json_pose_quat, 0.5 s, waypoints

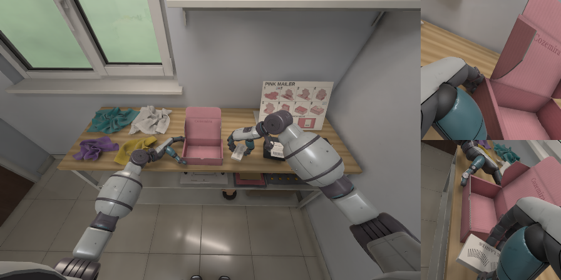R 607 -135 884, -1 -1 -100, 44 90 -1, 44, tips 22 25 153, 30 89 154, 6 89 155. L 664 148 798, 2 -89 -46, -100 -2 0, 119, tips 21 21 147, 30 -136 150, 6 -130 154. Base. Head 1 50. Camera 142 1 1514, 64 1 -77, 2 -100 0
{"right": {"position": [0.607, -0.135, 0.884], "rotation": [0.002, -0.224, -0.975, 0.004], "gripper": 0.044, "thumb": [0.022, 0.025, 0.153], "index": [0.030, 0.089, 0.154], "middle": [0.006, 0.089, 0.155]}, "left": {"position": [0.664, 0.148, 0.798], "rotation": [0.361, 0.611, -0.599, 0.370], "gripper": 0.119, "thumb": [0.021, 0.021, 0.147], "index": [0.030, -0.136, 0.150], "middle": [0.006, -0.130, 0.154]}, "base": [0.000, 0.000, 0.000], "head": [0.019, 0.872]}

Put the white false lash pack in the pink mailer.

{"right": {"position": [0.626, 0.016, 0.877], "rotation": [0.002, -0.046, -0.999, 0.002], "gripper": 0.029, "thumb": [0.023, 0.041, 0.150], "index": [0.030, 0.079, 0.152], "middle": [0.006, 0.083, 0.153]}, "left": {"position": [0.664, 0.148, 0.797], "rotation": [0.361, 0.612, -0.599, 0.369], "gripper": 0.118, "thumb": [0.020, 0.012, 0.149], "index": [0.030, -0.124, 0.154], "middle": [0.005, -0.123, 0.155]}}
